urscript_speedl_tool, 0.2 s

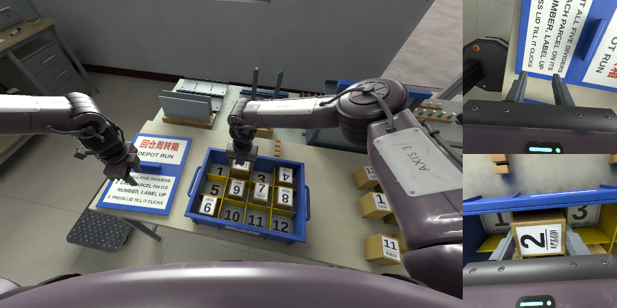R 40 638 398, 1 100 0, 98 -1 -20, 71. L -323 552 302, 0 100 0, 0 0 100, 40. Base. Head 0 54. Camera 1514, 0 81 58, 100 0 0

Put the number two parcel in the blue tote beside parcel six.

speedl(in_tool([-0.001, 0.000, 0.053, 0.00, 0.02, 0.02]), a=5) # right
rq_move(55) # right
speedl(in_tool([0.000, 0.000, 0.000, 0.00, 0.00, 0.00]), a=5) # left
rq_move(163) # left
set_base([0.000, 0.000, 0.00])
set_head([0.00, 0.00])
